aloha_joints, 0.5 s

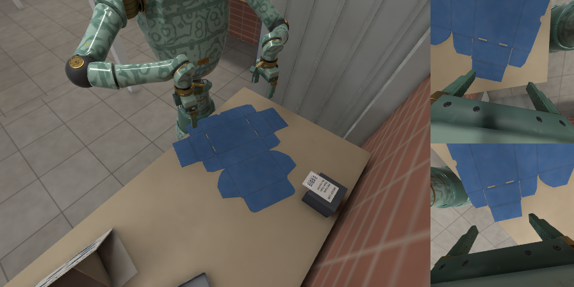R joints 69 49 -85 121 103 -105 23, 361 -197 222, 0 0 -100, 99 -14 0, 110. L joints 35 34 -47 115 102 -139 11, 372 182 192, 0 0 -100, -99 14 0, 110. Torso joints 464. Base. Camera 917 -411 836, -50 30 -81, 54 84 -2
[0.604, 0.597, -0.813, 2.013, 1.780, -2.431, 0.195, 1.00, 1.201, 0.861, -1.486, 2.110, 1.798, -1.829, 0.397, 1.00, 0.464, 0.000, 0.000, 0.000]

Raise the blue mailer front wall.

[0.842, 0.731, -1.127, 2.026, 1.726, -2.099, 0.138, 1.00, 1.245, 0.869, -1.541, 2.127, 1.771, -1.783, 0.399, 1.00, 0.427, 0.000, 0.000, 0.000]
